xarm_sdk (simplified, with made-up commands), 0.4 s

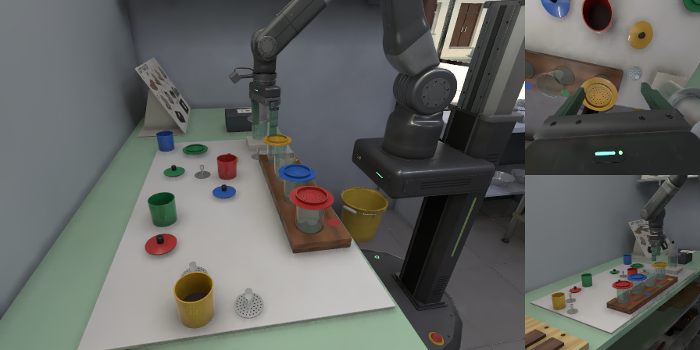R 476 -110 141, 0 0 -100, 29 -96 0, 104. Base. Camera 620 716 409, -15 -87 -46, -99 16 1
arm.set_servo_cartesian([475.9, -109.6, 141.1, -179.9, 0.0, 17.1])
arm.set_gripper_position(802)
base.move(0.0, 0.0, 0.0)

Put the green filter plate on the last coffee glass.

arm.set_servo_cartesian([559.8, -165.1, 126.6, -180.0, 0.0, 21.8])
arm.set_gripper_position(819)
base.move(0.1, 0.0, 0.0)
